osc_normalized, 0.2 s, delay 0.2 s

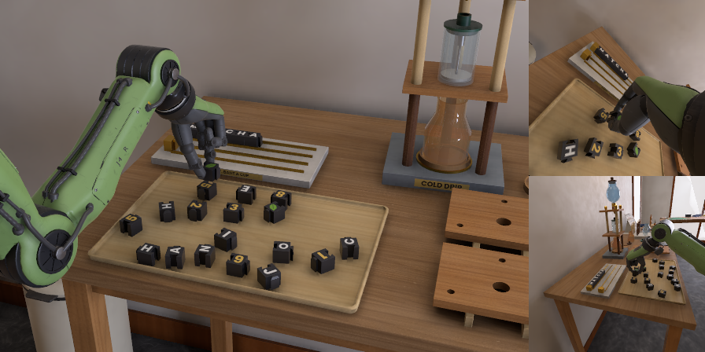R 555 -206 69, 2 -21 -98, 99 14 -1, 8, tips 15 30 124, 16 64 125, 6 44 65, -10 41 58. Base. Camera -246 -778 596, 76 44 -49, 50 -87 0

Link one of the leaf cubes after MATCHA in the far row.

[0.336, 0.005, 0.000, 0.001, 0.001, 0.028, 1.00, 0.000, 0.000, 0.000, 0.000, 0.000, 0.000, 0.000, 0.000, 0.000, 0.000, 0.000, 0.000, 0.000, 0.000, 0.000]
